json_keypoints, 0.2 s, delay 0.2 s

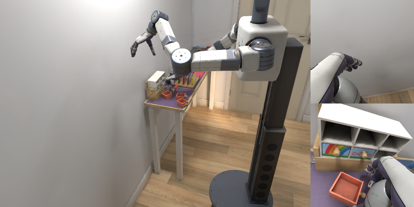R 554 -461 63, 18 19 -97, 72 -69 0, 48, tips 15 3 125, 15 89 125, 6 43 74, -10 40 66, -21 40 59. L 642 -46 523, 0 0 -100, -100 0 0, 96, tips 15 12 123, 21 -106 124, 4 -106 125, -13 -107 122, -28 -104 102. Camera 353 1278 1020, 16 -84 -53, -99 -14 -7
{"right": {"points": [532.7, -483.6, 178.8, 529.8, -437.4, 63.0, 579.2, -484.5, 63.0], "thumb": [15.0, 3.1, 124.6], "index": [14.8, 89.4, 125.2], "middle": [6.4, 43.3, 74.0], "ring": [-10.1, 40.4, 65.8], "little": [-21.3, 39.5, 59.1]}, "left": {"points": [641.4, -45.6, 642.8, 583.5, -45.7, 522.7, 699.5, -45.6, 522.8], "thumb": [15.1, 12.0, 123.1], "index": [21.1, -105.6, 124.2], "middle": [4.0, -106.2, 125.3], "ring": [-12.6, -106.9, 121.5], "little": [-28.1, -104.4, 102.2]}}

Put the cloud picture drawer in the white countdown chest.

{"right": {"points": [533.1, -483.1, 150.5, 533.8, -440.4, 34.6, 575.8, -480.4, 34.6], "thumb": [15.0, 9.0, 124.6], "index": [14.9, 80.1, 125.7], "middle": [6.4, 43.3, 74.1], "ring": [-10.1, 40.3, 64.9], "little": [-20.9, 39.5, 59.2]}, "left": {"points": [641.9, -45.4, 642.5, 583.9, -45.6, 522.4, 699.9, -45.4, 522.5]}}
